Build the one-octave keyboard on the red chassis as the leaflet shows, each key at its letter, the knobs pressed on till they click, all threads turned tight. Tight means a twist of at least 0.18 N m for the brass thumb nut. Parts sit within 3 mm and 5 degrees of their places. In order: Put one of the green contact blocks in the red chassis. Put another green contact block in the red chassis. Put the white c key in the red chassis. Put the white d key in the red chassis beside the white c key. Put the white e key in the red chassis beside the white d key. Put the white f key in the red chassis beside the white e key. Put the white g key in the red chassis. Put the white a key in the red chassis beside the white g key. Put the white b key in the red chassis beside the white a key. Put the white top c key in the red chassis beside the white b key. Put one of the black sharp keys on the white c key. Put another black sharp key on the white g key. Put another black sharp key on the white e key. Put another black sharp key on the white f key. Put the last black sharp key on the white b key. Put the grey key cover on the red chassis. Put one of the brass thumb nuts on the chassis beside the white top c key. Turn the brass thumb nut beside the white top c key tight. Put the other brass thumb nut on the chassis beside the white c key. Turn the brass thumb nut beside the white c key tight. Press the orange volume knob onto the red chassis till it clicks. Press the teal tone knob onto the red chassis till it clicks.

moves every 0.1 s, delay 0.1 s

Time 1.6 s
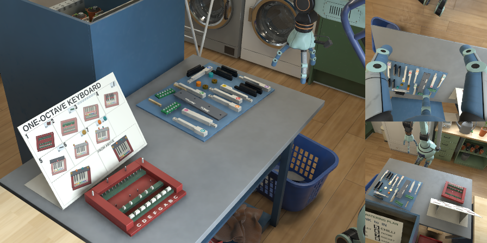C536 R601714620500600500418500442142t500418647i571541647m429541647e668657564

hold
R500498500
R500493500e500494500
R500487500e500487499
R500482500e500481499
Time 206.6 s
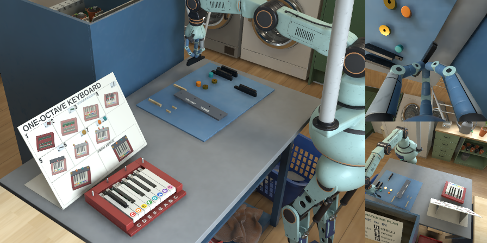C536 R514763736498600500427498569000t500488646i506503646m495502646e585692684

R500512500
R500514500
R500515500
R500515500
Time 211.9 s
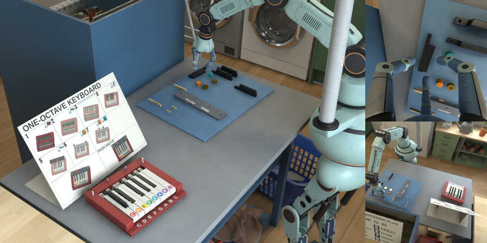C536 R521773729486598513562518424052t500466647i530517646m471517647e591666679

R501519499503488499500
R501517499501494499500
R500511500
R500505500
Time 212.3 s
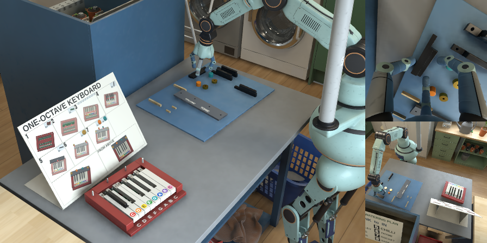C536 R521780729486598513571519432052t500466647i530517646m471517647e590669680

hold
hold
hold
R500502500
R500505501
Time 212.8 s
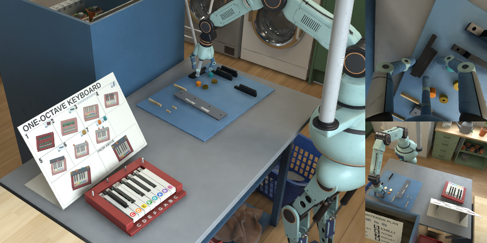C536 R521781729486598513571519432052t500466647i530517646m471517647e590670680

R499506501
R499506500
R500504500
hold
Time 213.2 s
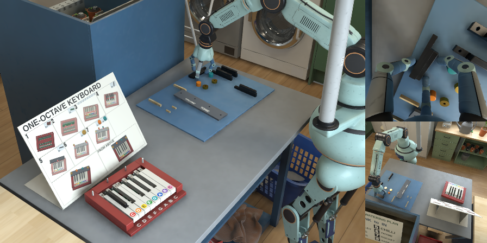C536 R521783729486598513571519432052t500466647i530516646m471516646e589671680

hold
Rt500506499i496498500m504498500
hold
Rt500505500
Rt500504500i496498500m504498500
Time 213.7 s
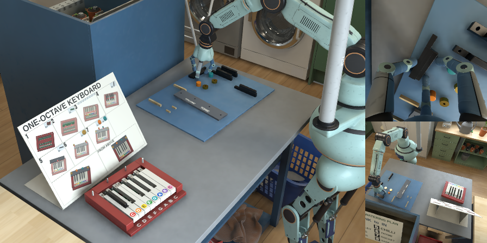C536 R521783729486598513571519432043t500471646i526515646m474514646e589671680

Rt500504500m504498500
Rt500500501i496498500
Rt500499500i496498500m504498500
Rm504498500
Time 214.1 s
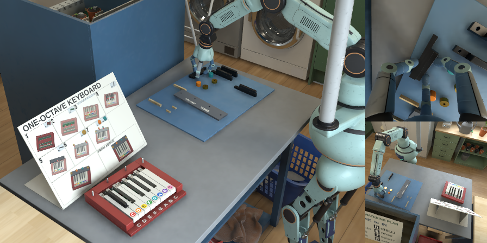C536 R521783729486598513571519432038t500472647i523513646m476513646e589671680

Ri496498500m504498500
Ri496498500m504498500
Ri496498500m504498500
Ri496497500m504498500
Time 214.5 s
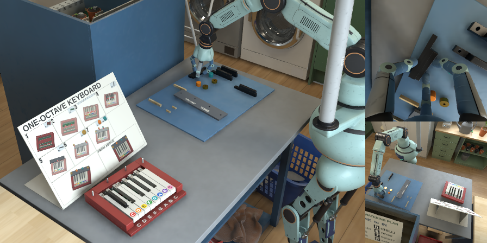C536 R521783729486598513571519432034t500471647i519512647m480512647e589671680

Ri496497500m504497500
Ri496497500m505497500
Ri495497500m505497500
Ri495496500m505497500
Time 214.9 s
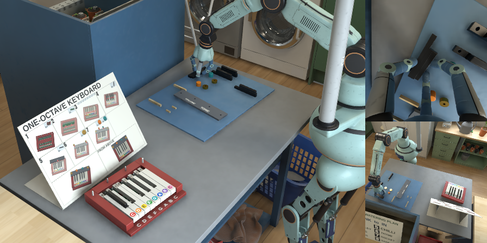C536 R521783729486598513571519432029t500470647i516510647m484510647e589671680

Ri495496499m506496499
Ri494496499m506496499
Ri494496499m506496499
Ri495496499m505496499
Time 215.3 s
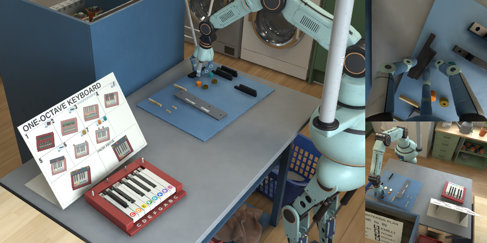C536 R521783729486598513571519432022t500470647i511508647m489508647e589671680

Rt500502499i495496499m505496499
Ri495496499m505496499
Rt500501500i495496500m505496500
Rt500504499i496497497m504497497
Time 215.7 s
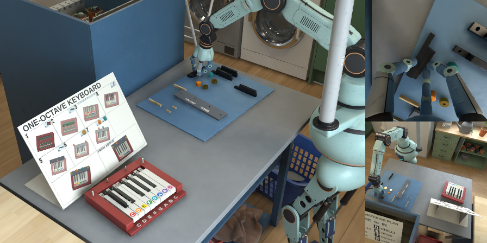C536 R521783729486598513571519432016t500470647i507505648m493505648e589671680

Rt500509497i491494493m509494493
Rt500513495i486491489m514492489
R500500500t500513496m514492490
R500497500
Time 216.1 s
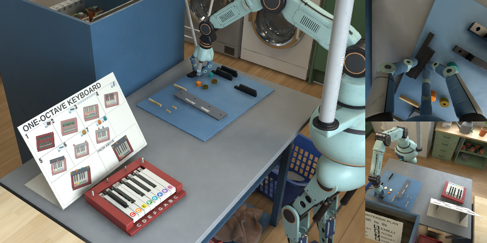C536 R521783729486598513571519432012t500471646i506504646m494504646e589671680

R500492500
R500485500
R500480500
R500482500
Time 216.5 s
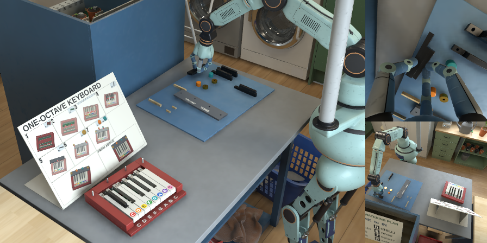C536 R521777729486598513571519432012t500471647i506504646m495504646e590668679

R500489499
R500495500
R500498500
hold
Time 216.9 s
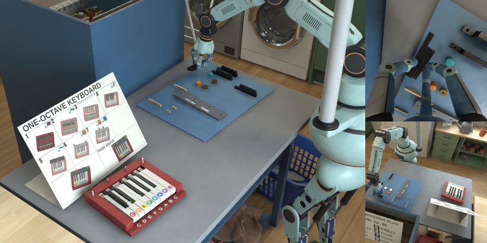C536 R521774729486598513571519432012t500471647i506504646m495504646e591666679

hold
B499501500
B497504501
B495509503
B492513505
B488518507
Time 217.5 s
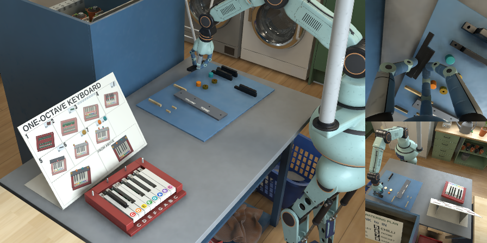C536 R519774726486598513571519432012t500471647i506504646m495504646e589666675

B485522508
B483526509
B481528510
B479531511
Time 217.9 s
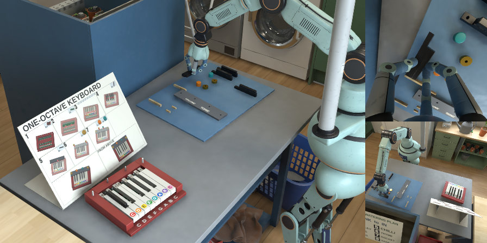C536 R513774711486598513573519434012t500471647i506504646m495504646e583666661

B478533512
B477535513
B476537513
B475538513
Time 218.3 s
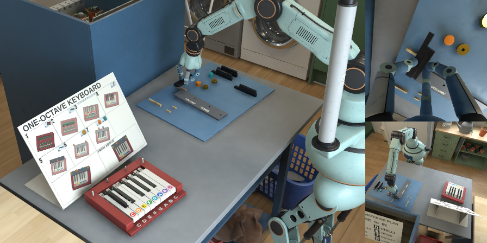C536 R503774689485598512575519437012t500471647i506504646m495504646e576666641

B475537513
B476537514
B477535513
B477534513
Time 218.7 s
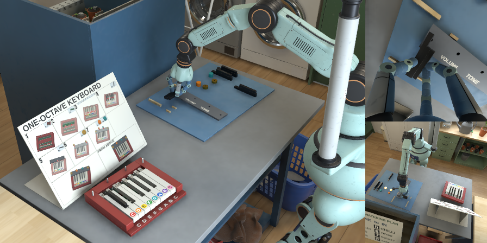C536 R494774664485598512578519440012t500471647i506504646m495504646e569666620

B478532512
B481530511
B483527509
B485523508
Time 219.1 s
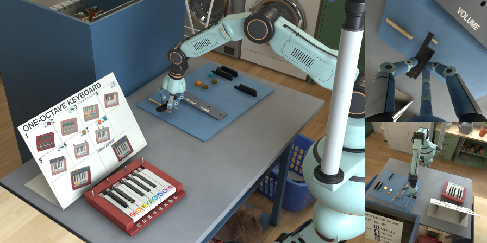C536 R487774643484598511580519443012t500471647i506504646m495504646e563666602

R500500501500500500500 B487519507
R501500500 B490514505
B494510503
B497506502
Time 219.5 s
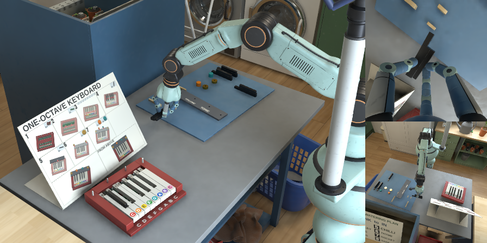C536 R484774631484598511581519444012t500471647i506504646m495504646e561666593

hold
hold
hold
hold
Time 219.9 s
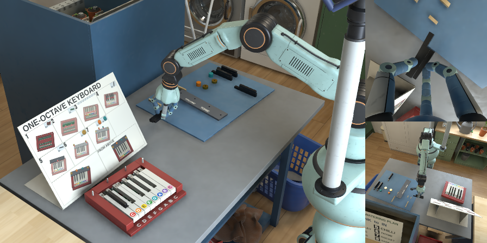C536 R484774630484598511581519444012t500471647i506504646m495504646e561666592

hold
R500497497500502500500
R500492492499505500500
R501484481497512500500
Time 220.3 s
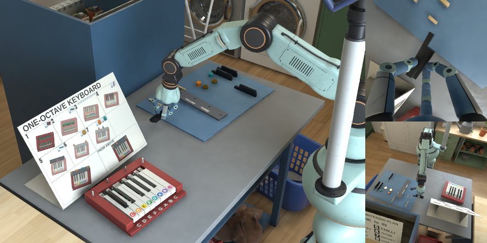C536 R484773629484598511580519443012t500471647i506504646m495504646e561665591

R501477469496520500500
R500473458495527500500
R500473451493531500500
R501477450493532499500
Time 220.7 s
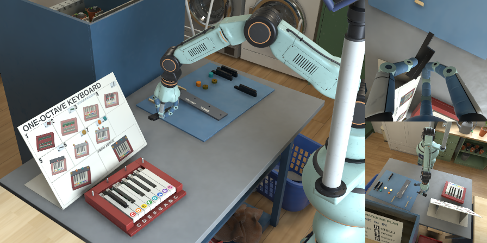C536 R484763615487599509557515419012t500471647i506504646m495504646e563655582

R502481450494533499500
R501489449495533498500
R500496449495533498500
R500500449495533498500
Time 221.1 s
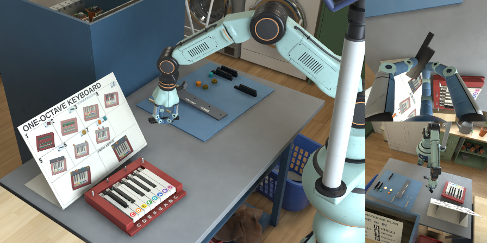C536 R484757593493600506512507401012t500471647i506504646m495504646e563650572

R501500449495533498500
R501500450495533498500
R501500451496532498500
R501503456497529497500
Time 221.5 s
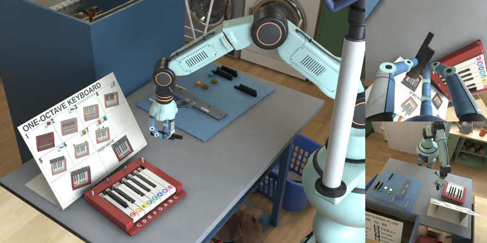C536 R485757570497600503463501407012t500471647i506504646m495504646e562650563

R500505464498524498500
R500507476498516499500
R501507488498508499500
R501505496498503501500
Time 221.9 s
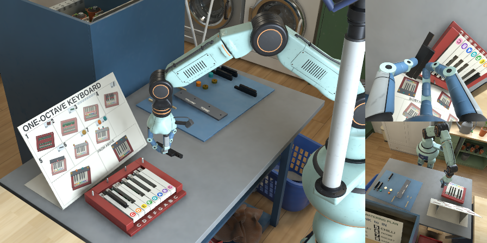C536 R485759557500600500437501422012t500471647i506504646m495504646e560652558

R500503499496501503500
R501502501492500507500
R501503502488500510500
R501503501487500511500
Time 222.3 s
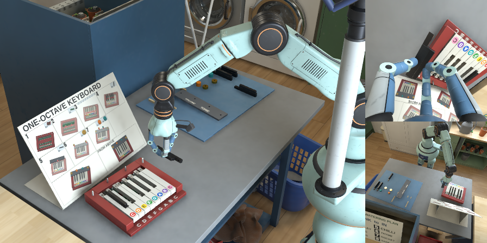C536 R485760556494599492436490424012t500471647i506504646m495504646e563649561

R501504501487500511500
R501504501487500512500
R501504502486501512500
R501504502486501512500
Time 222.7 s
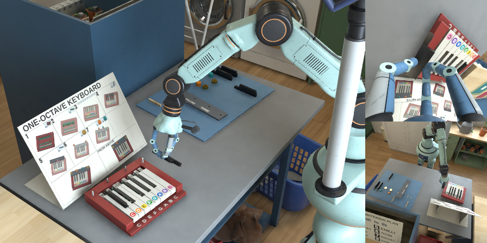C536 R485762556477594473439465429012t500471647i506504646m495504646e566646567

R501504502486500512500
R501505501486500512500
R500504501486500512500
R500504501487500512500
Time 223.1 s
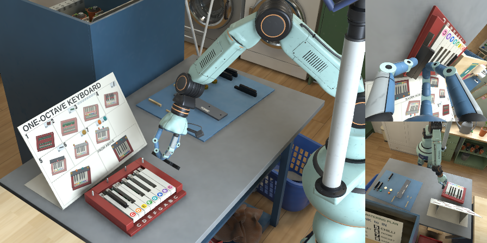C536 R485764556461581456447441439012t500471647i506504646m495504646e566647574

R500505501487500512500
R500505501486500512500
R500504502486501512500
R500505501487501512500
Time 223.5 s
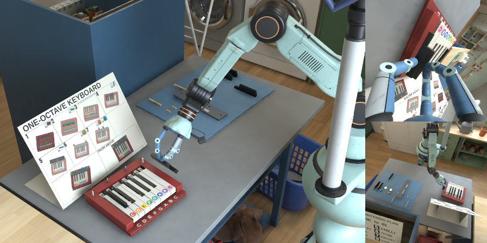C536 R485765556449563442458423452012t500471647i506504646m495504646e564653581

R501506500487500512500
R500505501487500512500
R500504501487501512500
R501504501490501508500
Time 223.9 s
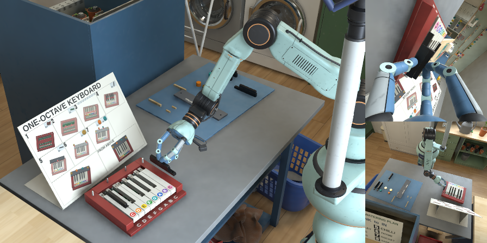C536 R485767556439541433473409469012t500471647i506504646m495504646e560663587

R501503501494500505500
hold
hold
hold
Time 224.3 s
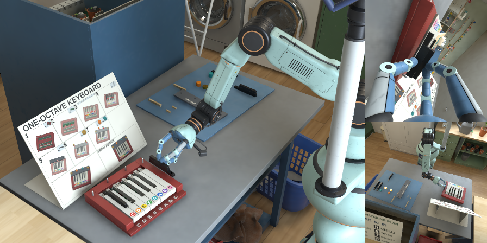C536 R485767557436532430479405476012t500471647i506504646m495504646e559667589

R500502499500499499500
R499505498501499498500
R499504499
R500503500
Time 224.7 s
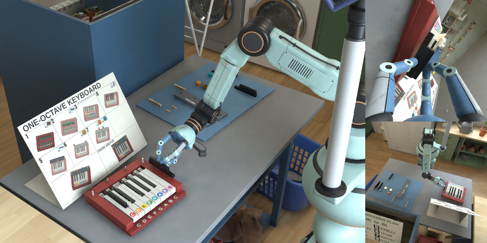C536 R485769556437534430478406475012t500471647i506504646m495504646e558668588

R501504500
R500506500
R500506500
R500506500
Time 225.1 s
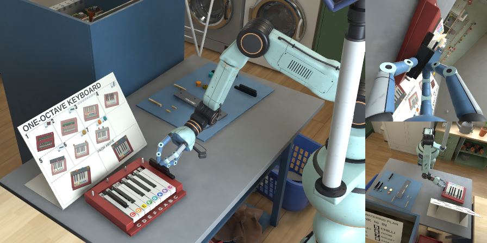C536 R485771556437534430478406475012t500471647i506504646m495504646e558669589

R500505500
hold
R500504500
Rt500510496m513490491
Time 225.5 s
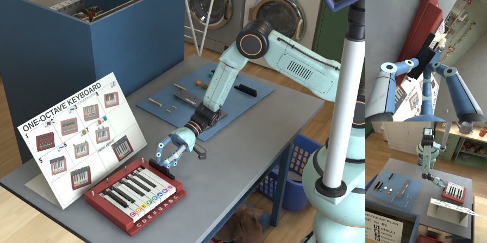C536 R485771556437533430478406475013t500474646i506506646m495506646e557670589

Rt500507497i494494494m506494494
Rt500503499i507501499m493501499
Rt500499500i516506500m483506500
Rt500499501i517506502m483506502
Rt500498501i516505502m484506502
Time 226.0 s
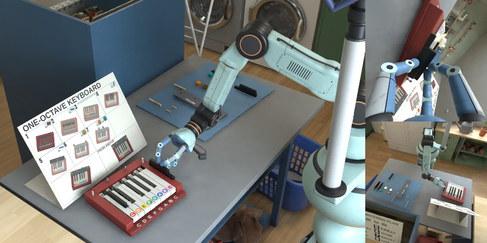C536 R485772556437533430478406475024t500474646i514510645m486510645e557671589

Ri507503501m493503501
Ri502501500m498501500
hold
R501500501
R502499502i499500500
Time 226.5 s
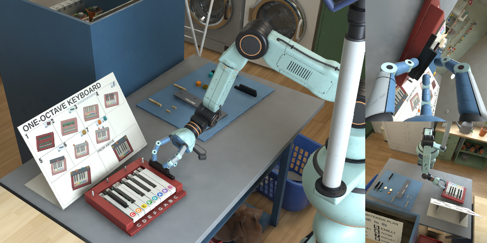C536 R485772556437534430477406475039t500473647i524514647m476514647e557670589

R504497505m501500500
R506496507
R506497506
R503499504
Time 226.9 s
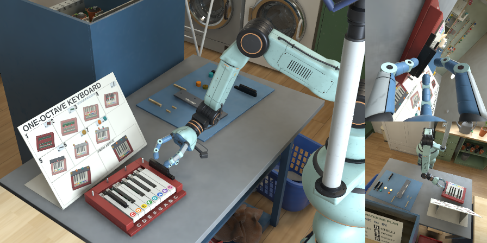C536 R487771558437534430477406475038t500473647i523513647m477514647e559669591

R501499502501500498500
R500498500503500497500
R499496498507500494500
R498494497511500490500
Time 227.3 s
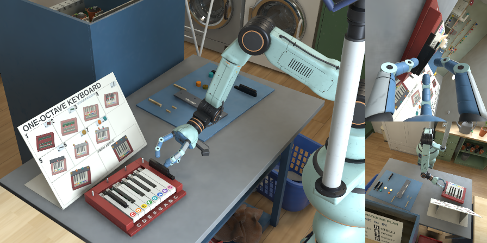C536 R487770559438538431474408472038t500473647i523513647m477514647e560665589

R498493497513500488500
R499493497513500488500
R498493498513500489500
R498493498513500488500
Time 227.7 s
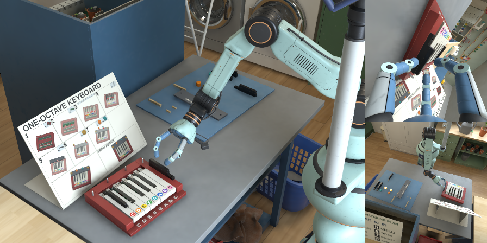C536 R487768558447560440460420456038t500473647i523514647m477514647e564654582

R498494497513500488500
R498494497513500488500
R498493497513500488500
R498493498514500488500
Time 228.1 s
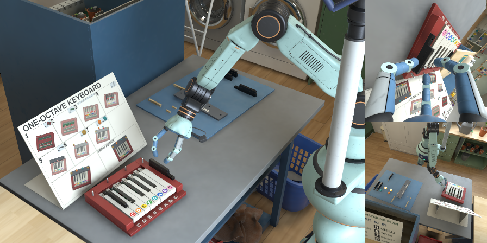C536 R486766558459578453447438442038t500473647i523514647m477514647e566648575

R498494498514500489500
R498495497513500489500
R498494497513501488500
R498494498513501488500
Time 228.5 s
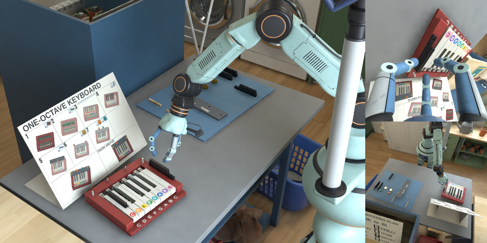C536 R486763557473591469439459432038t500473647i523514647m477514647e566646568

R498494498514501488500
R498495498513500488500
R498495498513500488500
R498496498513501489500
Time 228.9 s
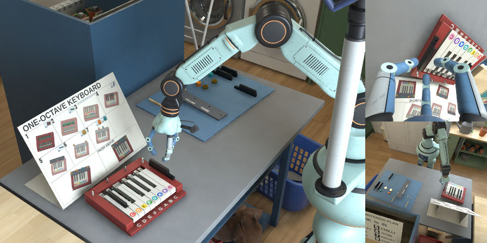C536 R485761556490599488434484427038t500473647i523514647m477514647e563649561

R498496498510501492500
R499498499506500495500
hold
hold
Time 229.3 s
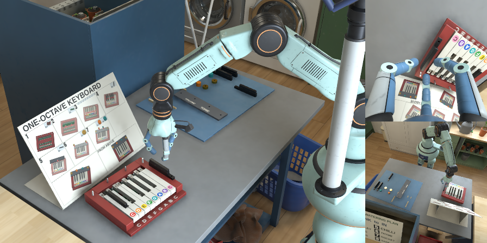C536 R485759556500600500433500426038t500473647i523514647m477514647e560652558

hold
R498503497t500505500i495497500m504497500
R496506493500500499500
R494512491t500505500i495497500m504497500
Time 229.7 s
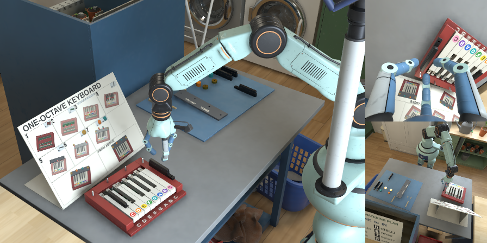C536 R484761555501600500433500426031t500477647i520512647m479512647e559653557

R494516491i499499500m502499500
R497514494500499500500t500504499i495497498m505497498
R499509498t500502500i498499500m503499500
Rt500504499i494497498m505497498
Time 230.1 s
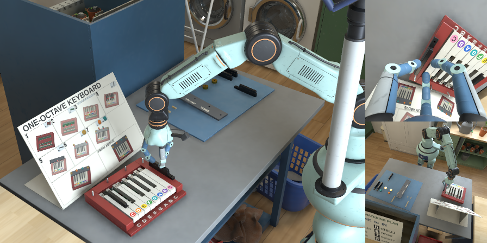C536 R483766552501600500433501426022t500481646i516509646m484509646e556657556

Rt500499500i501500500m499501500
Rt500500501i501500501m499500501
Ri502501501
hold
R499503500
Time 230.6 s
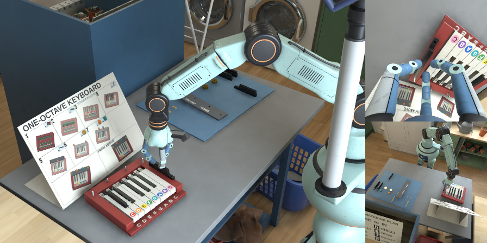C536 R483767552501600500433501426022t500481647i516509647m483509647e556657556

R499505500t500500499
R500506500
R500506500
hold
